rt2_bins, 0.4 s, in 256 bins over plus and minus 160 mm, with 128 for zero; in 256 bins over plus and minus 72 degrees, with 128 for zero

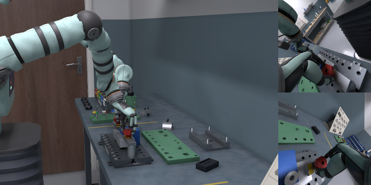R 483 -87 113, -1 0 -100, 53 -85 0, 19, tips 12 17 105, 12 59 105, 6 37 53. L 483 90 114, 0 0 -100, 30 95 0, 20, tips 13 -17 104, 12 -60 105, 6 -38 52. Base. Camera 205 -1237 500, 26 94 -20, 96 -27 -1

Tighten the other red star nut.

0 128 128 128 128 128 111 243 128 128 128 128 128 128 128 128 128 128 128 129 127 128 111 242 128 128 128 128 128 128 128 128 128 128 128 128
